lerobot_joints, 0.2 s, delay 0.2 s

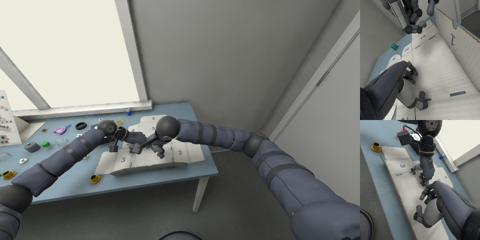R joints 67 16 -73 110 50 -88 48, 449 58 90, -11 -8 -99, 79 59 -14, 6, tips 17 31 107, 18 62 108, 6 43 74, -10 40 66, -22 39 60. L joints 51 43 -57 90 86 -65 -42, 544 158 -1, 1 1 -100, -26 96 0, 30, tips 15 -16 107, 16 -79 107, 6 -44 75, -10 -40 66, -22 -39 60. Torso joints 630. Base. Camera 129 -9 551, 76 -8 -65, -10 -99 0
{"right_j1.pos": 67.4, "right_j2.pos": 16.0, "right_j3.pos": -72.7, "right_j4.pos": 109.8, "right_j5.pos": 50.2, "right_j6.pos": -87.8, "right_j7.pos": 48.3, "right_grip.pos": 7, "right_thumb_x.pos": 17.3, "right_thumb_y.pos": 31.3, "right_thumb_z.pos": 106.6, "right_index_x.pos": 18.0, "right_index_y.pos": 62.2, "right_index_z.pos": 107.6, "right_middle_x.pos": 6.2, "right_middle_y.pos": 43.3, "right_middle_z.pos": 74.4, "right_ring_x.pos": -9.9, "right_ring_y.pos": 40.3, "right_ring_z.pos": 66.2, "right_little_x.pos": -21.6, "right_little_y.pos": 39.0, "right_little_z.pos": 59.7, "left_j1.pos": 51.3, "left_j2.pos": 42.7, "left_j3.pos": -56.8, "left_j4.pos": 89.5, "left_j5.pos": 85.6, "left_j6.pos": -64.7, "left_j7.pos": -41.8, "left_grip.pos": 31, "left_thumb_x.pos": 15.2, "left_thumb_y.pos": -16.0, "left_thumb_z.pos": 106.9, "left_index_x.pos": 15.9, "left_index_y.pos": -78.6, "left_index_z.pos": 107.2, "left_middle_x.pos": 6.1, "left_middle_y.pos": -43.7, "left_middle_z.pos": 74.5, "left_ring_x.pos": -10.0, "left_ring_y.pos": -40.4, "left_ring_z.pos": 65.9, "left_little_x.pos": -21.7, "left_little_y.pos": -38.9, "left_little_z.pos": 59.7, "t1.pos": 630.0, "forward.pos": 0.0, "left.pos": 0.0, "turn_left.pos": 0.0}

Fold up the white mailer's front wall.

{"right_j1.pos": 66.7, "right_j2.pos": 18.4, "right_j3.pos": -71.4, "right_j4.pos": 109.2, "right_j5.pos": 50.6, "right_j6.pos": -87.4, "right_j7.pos": 48.9, "right_grip.pos": 7, "right_thumb_x.pos": 17.4, "right_thumb_y.pos": 31.1, "right_thumb_z.pos": 106.2, "right_index_x.pos": 17.6, "right_index_y.pos": 62.2, "right_index_z.pos": 107.4, "right_middle_x.pos": 6.1, "right_middle_y.pos": 43.2, "right_middle_z.pos": 74.5, "right_ring_x.pos": -9.9, "right_ring_y.pos": 40.6, "right_ring_z.pos": 66.4, "right_little_x.pos": -21.3, "right_little_y.pos": 39.7, "right_little_z.pos": 59.2, "left_j1.pos": 50.6, "left_j2.pos": 41.8, "left_j3.pos": -57.8, "left_j4.pos": 87.4, "left_j5.pos": 84.7, "left_j6.pos": -64.5, "left_j7.pos": -42.5, "left_grip.pos": 38, "left_thumb_x.pos": 18.1, "left_thumb_y.pos": -14.1, "left_thumb_z.pos": 107.8, "left_index_x.pos": 14.0, "left_index_y.pos": -87.4, "left_index_z.pos": 111.5, "left_middle_x.pos": 6.1, "left_middle_y.pos": -43.7, "left_middle_z.pos": 74.6, "left_ring_x.pos": -9.3, "left_ring_y.pos": -39.9, "left_ring_z.pos": 66.1, "left_little_x.pos": -21.4, "left_little_y.pos": -38.9, "left_little_z.pos": 59.8, "t1.pos": 628.8, "forward.pos": 0.0, "left.pos": 0.0, "turn_left.pos": 0.0}
